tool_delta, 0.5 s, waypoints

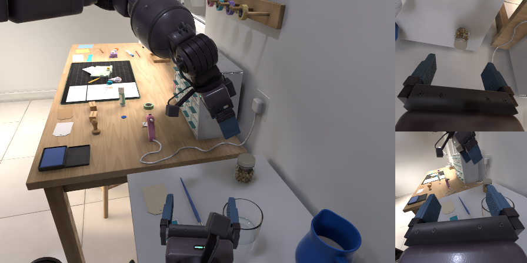R 21 357 337, 2 -13 99, 100 1 -2, 94. L 77 317 578, 41 91 7, -24 3 97, 94. Camera 507, 2 52 86, 100 -5 0

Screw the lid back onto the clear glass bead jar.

done
